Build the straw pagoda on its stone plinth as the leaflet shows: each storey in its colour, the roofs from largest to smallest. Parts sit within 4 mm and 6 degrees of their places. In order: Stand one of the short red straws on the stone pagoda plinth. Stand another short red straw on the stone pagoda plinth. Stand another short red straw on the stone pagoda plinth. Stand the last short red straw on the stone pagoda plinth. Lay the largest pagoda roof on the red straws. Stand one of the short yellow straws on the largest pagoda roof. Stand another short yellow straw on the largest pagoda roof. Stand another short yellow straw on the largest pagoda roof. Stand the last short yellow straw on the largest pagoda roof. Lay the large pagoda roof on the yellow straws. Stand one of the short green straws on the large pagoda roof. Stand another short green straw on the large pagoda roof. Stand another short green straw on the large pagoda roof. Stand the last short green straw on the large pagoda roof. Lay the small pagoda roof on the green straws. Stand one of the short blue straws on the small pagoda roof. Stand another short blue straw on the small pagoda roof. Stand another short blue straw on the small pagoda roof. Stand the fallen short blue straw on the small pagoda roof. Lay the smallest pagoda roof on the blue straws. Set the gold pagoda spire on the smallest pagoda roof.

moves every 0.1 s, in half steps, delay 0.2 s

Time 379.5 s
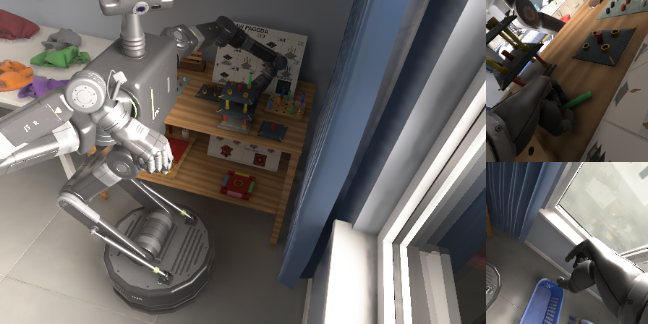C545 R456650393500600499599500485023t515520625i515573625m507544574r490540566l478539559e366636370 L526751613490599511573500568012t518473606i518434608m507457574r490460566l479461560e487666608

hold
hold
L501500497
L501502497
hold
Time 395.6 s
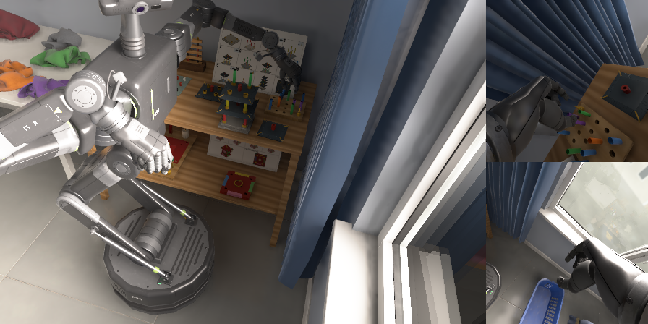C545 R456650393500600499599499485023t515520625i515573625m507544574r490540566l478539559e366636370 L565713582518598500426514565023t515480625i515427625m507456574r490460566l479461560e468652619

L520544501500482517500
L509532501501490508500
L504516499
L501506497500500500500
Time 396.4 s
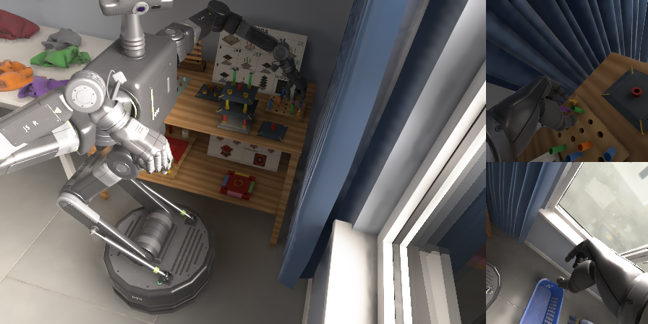C545 R456650393500600499599499485023t515520625i515573625m507544574r490540566l478539559e366636370 L571726582500600500413500550023t515480625i515427625m507456574r490460566l479461560e480653614

L502538499
L502524499t500495500i500504500
L501512497t500496500i500504500
Lt500496500i500504500
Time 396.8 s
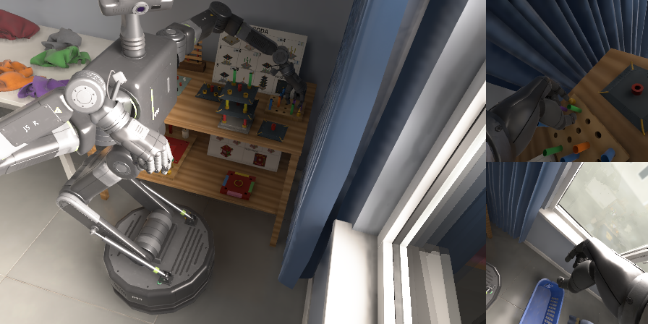C545 R456650393500600499599500485023t515520625i515573625m507544574r490540566l478539559e366636370 L571732582500600500413500550017t515475625i515430625m507456574r490460566l479461560e482654613

Lt500495500i500505500
Li500505500
Lt499495500i500505500
Lt499495500i500505500
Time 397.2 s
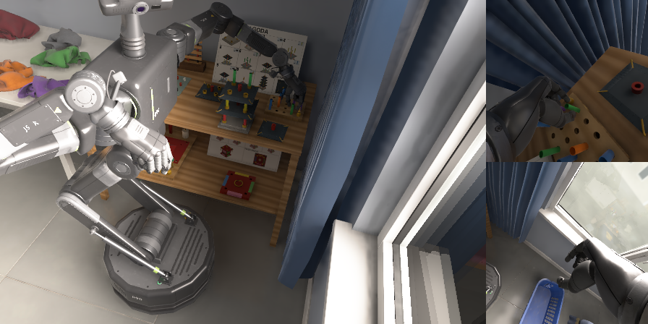C545 R456650393500600499599499485023t515520625i515573625m507544574r490540566l478539559e366636370 L571733582500600500413500550010t516470625i516434625m507456574r490460566l479461560e483654613

Lt499495500i500505500
Lt500495500i500505500
Lt501498499i501503499
Lt501493497i501506497m500500499r500499498l500500498
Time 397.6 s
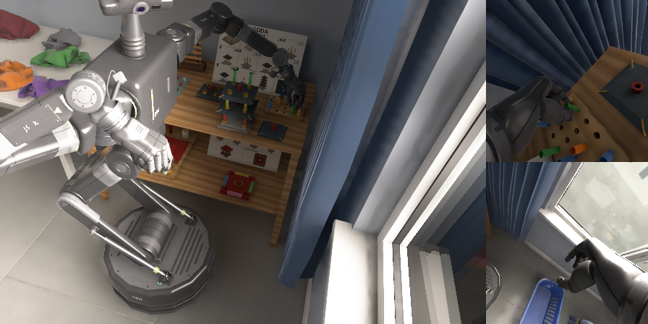C545 R456650393500600499599499485023t515520625i515573625m507544574r490540566l478539559e366636370 L571733582500600500413500550002t515465625i515440626m507456574r490460566l479461560e482654613

L502494499t501492497i501507497m500500497r500500497l500500497
L502476499i501507498r500500497
L502454499m500500497r500500497l501500497
L502434499500506500500m500500497r500500497
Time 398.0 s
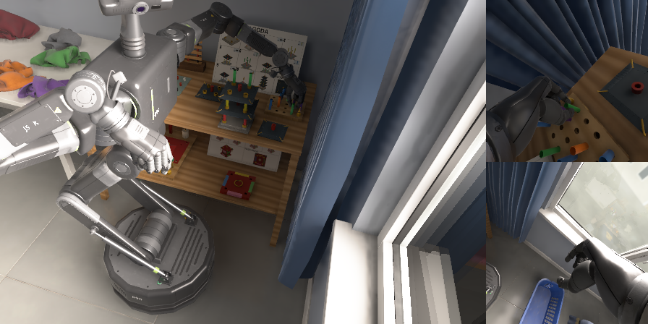C545 R456650393500600499599499485023t515520625i515573625m507544574r490540566l478539559e366636370 L571733582500600500413500550000t515464624i516441625m507456573r490460564l479461558e482654613

L501420497501510502500m500500497r500500497l501499498
L501412497501514502500
L501408497500516500500m500500497r500499498l500499498
L497410497500518500500
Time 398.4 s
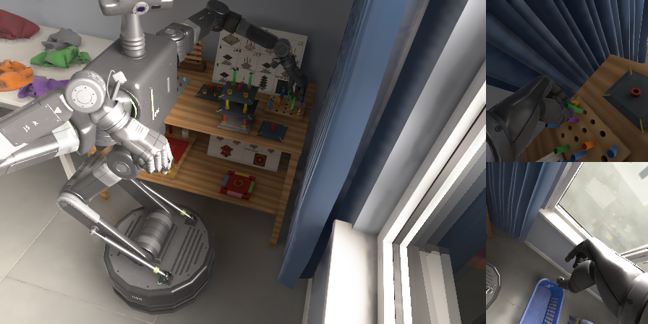C545 R456650393500600499599499485023t515520625i515573625m507544574r490540566l478539559e366636370 L571721582500600500415500553000t515464624i516441625m507456569r490460561l479461555e479652614

L487412494500518500500
L478416491501518502500m500499498r500499499l500499499
L468418489501520502500
L458424486500522500500
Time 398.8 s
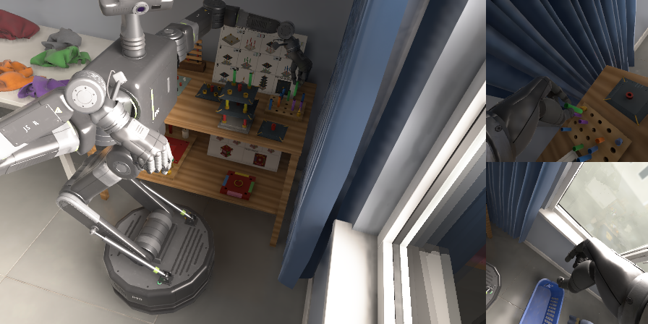C545 R456650393500600499599500485023t515520625i515573625m507544574r490540566l478539559e366636370 L570702582501600500422500563000t515464624i516441625m507456566r490459559l479460553e477650615

L449432483498522501500r499499499
L442438481499522503500
L435444480501522502500
L429452477500522500500
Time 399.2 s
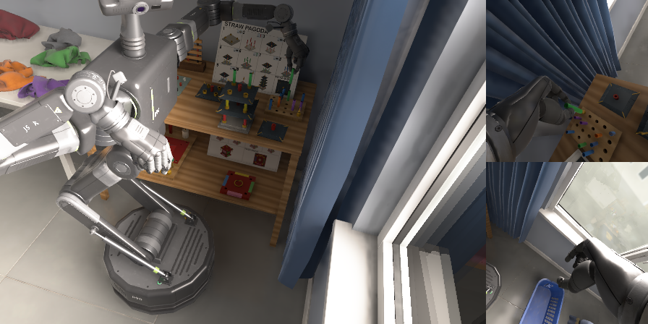C545 R456650393500600499599500485023t515520625i515573625m507544574r490540566l478539559e366636370 L561686579501600500433500574001t515464624i516441625m507455565r490458558l479459552e473649617

L424458475500522500500
L422466476499522503500e463512510
Re501504497 L420474475499522503500e464518507
L420480475499522503500
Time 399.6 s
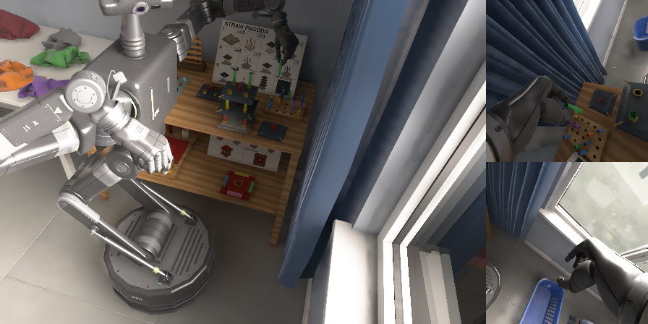C545 R456650393500600499599500485023t515520625i515573625m507544574r490540566l478539559e366636370 L546676575501600500445500584001t515464624i516441625m507455564r490458558l478459552e465650619

L419484473500522500500
L417494474501522502500
L415500474499520503500
L418508475499518503500
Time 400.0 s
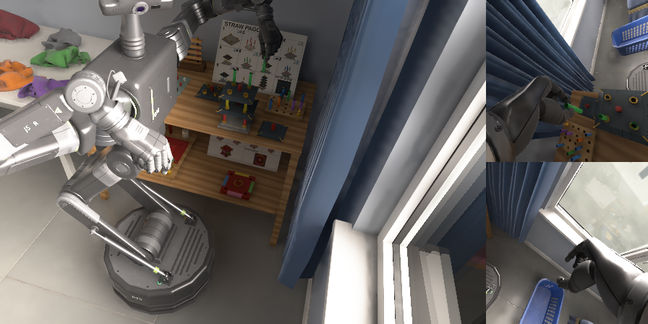C545 R456650393500600499599500485023t515520625i515573625m507544574r490540566l478539559e367636369 L529671570501600500459500591001t515464624i516441625m507455564r490458558l478459552e457654621

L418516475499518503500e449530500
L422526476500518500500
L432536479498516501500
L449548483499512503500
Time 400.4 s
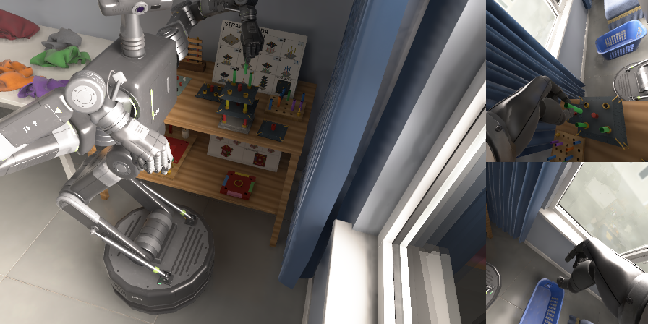C545 R456650393500600499599500485023t515520625i515573625m507544574r490540566l478539559e367636369 L511673565501600500472500596001t515464624i516441625m507455564r490458558l478459552e447659621

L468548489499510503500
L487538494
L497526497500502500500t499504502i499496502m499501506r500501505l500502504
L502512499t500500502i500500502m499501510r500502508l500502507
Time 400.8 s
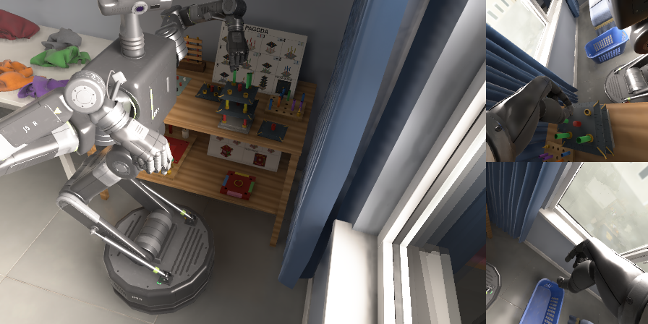C545 R456651393500600499599500485023t515520625i515573625m507544574r490540566l478539559e367636369 L499682561500600500481500598000t515459623i517446624m507455564r490458558l478459552e437663620

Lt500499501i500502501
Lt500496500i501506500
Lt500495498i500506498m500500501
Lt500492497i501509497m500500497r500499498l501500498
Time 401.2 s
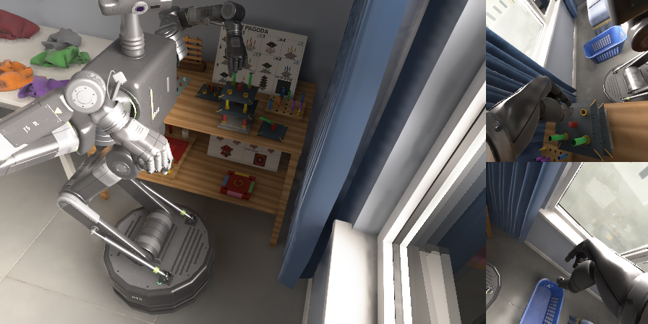C545 R456650393500600499599500485023t515520625i515573625m507544574r490540566l478539559e367636369 L498685561500600500482500598000t515460625i516445626m506456573r490460565l478461558e435663620

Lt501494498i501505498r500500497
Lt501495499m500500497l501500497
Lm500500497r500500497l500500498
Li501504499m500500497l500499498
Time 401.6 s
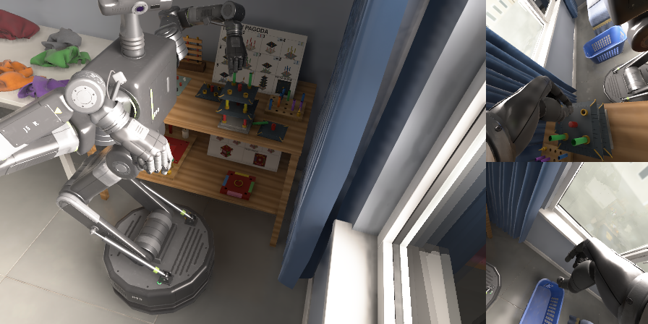C545 R456650393500600499599499485023t515520625i515573625m507544574r490540566l478539559e367636369 L498685561500600500482500598000t515458624i516448626m506456572r490459564l479461558e435663620

L506498500t500497499i500503499
L521492499499502503500t500502499i500499499m500500501r500500501l501500501
L538490499497504503500t500509500i499492500m500500504r500499503l500500502
L558488495496504506500t500512500i499489500m500500502r500499504
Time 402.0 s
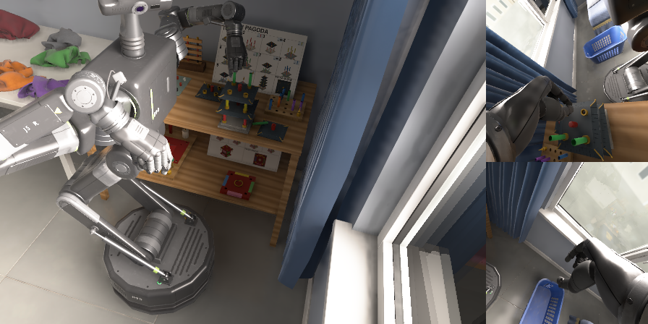C545 R456650393500600499599499485023t515520625i515573625m507544574r490540566l478539559e367636369 L499685561500600500482500598000t515458624i517447626m506456569r490460561l478460555e435663620

L574492493495504508500m500500502r500500502l500500502
L587502493493506511500i499495500m500500502r500500502
L592516495492508512500r500501501
L592532501492510512500m500500502r500501501l500500501
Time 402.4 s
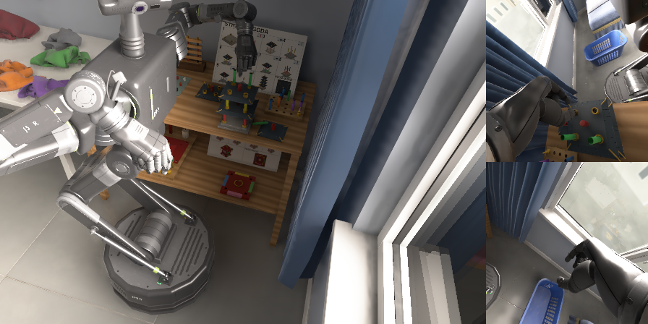C545 R456650393500600499599499485023t515520625i515573625m507544574r490540566l478539559e367636369 L509683561496600497485503599007t515469624i516437625m506456571r490459564l478460557e447658621

L588550507492510512500
L581568512490510512500
L569582512490510514500l501501501
L553592510490510514500
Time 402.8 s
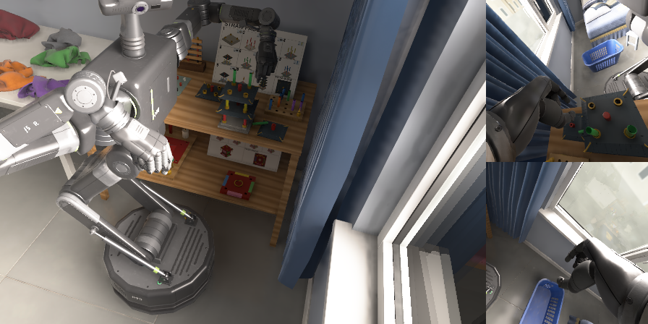C545 R456650393500600499599499485023t515520625i515573625m507544574r490540566l478539559e367636369 L527689561486599491491508599010t515471624i515436625m506456574r490460566l478460559e466651619

L538598509490508514500
L524600506490508512500t500499500e563508470
L510598505492508512500
L503590503495508508500
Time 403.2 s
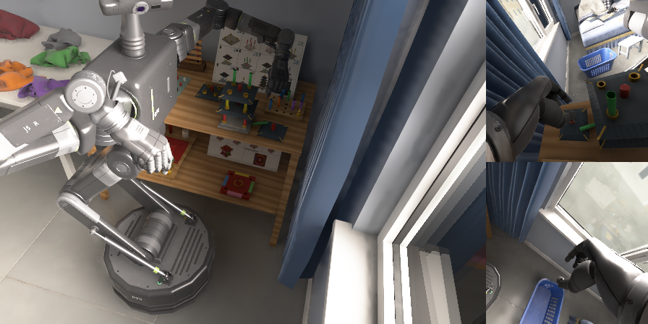C545 R456650393500600499599499485023t515520625i515573625m507544574r490540566l478539559e367636370 L538708563475596485497515599010t515471624i515436625m506456574r490460566l479461560e482651613

L498582501495506508500
L498566501496504506500
L498552501497504503500
L500532500e507524491
